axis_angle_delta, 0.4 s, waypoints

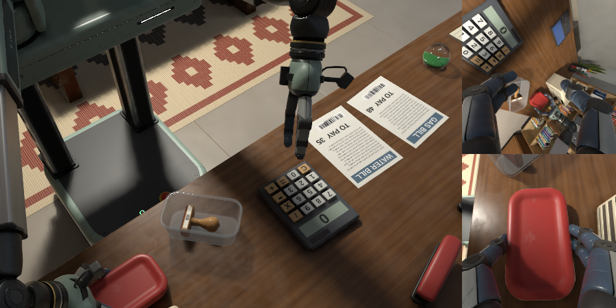R 651 -275 29, 0 58 -81, 100 0 0, 91, tips 0 -55 145, 12 53 147, -12 53 147. L 702 103 233, 44 -45 -77, 60 -50 63, 70, tips 0 44 146, 12 -43 146, -12 -43 147. Camera 1029 -300 859, -48 38 -79, 62 78 -1

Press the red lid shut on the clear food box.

right position: -1.2 7.0 8.0; rotation: -0.07 -0.15 -0.99 18.8; gripper: 7.6; thumb: 0.0 3.4 -0.4; index: 0.0 -2.7 -0.2; middle: 0.0 -2.8 -0.2
left position: 0.0 0.0 0.0; gripper: 7.0; thumb: 0.0 0.0 0.0; index: 0.0 0.0 0.1; middle: 0.0 0.0 0.0
